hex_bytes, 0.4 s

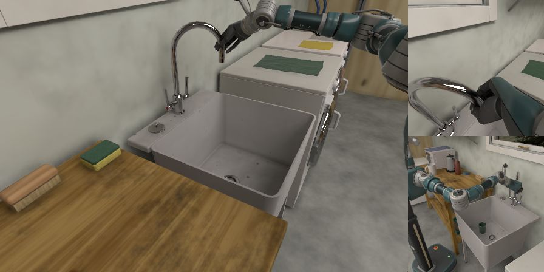R 48 252 973, -70 71 1, 2 0 100, 1, tips 16 40 122, 20 52 123, 4 60 125, -12 65 122, -28 57 109. Camera 812, -1 57 82, 100 2 0

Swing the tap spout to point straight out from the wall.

7D254C7D97097F38FEFFF7E876E83780283C81D8008298187F78238007FE7F2800
